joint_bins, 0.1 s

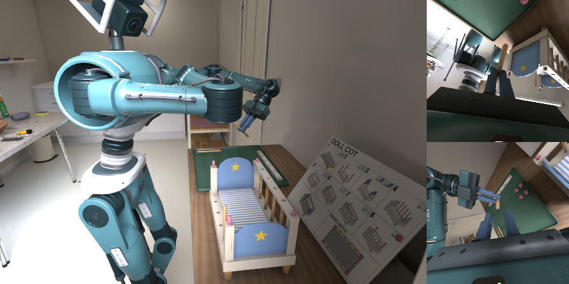R joints 89 12 -85 128 -135 84 143, 362 99 1133, 58 46 -67, -20 -72 -66, 26. L joints 88 37 -96 75 -50 98 -105, 436 157 1054, -58 -36 -73, 58 -81 -6, 8. Torso joints 481. Base. Camera 360 -794 1352, -4 94 -35, 100 4 0

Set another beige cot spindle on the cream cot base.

125 127 125 122 125 124 125 61 128 128 128 128 128 128 128 1 128 128 128 128
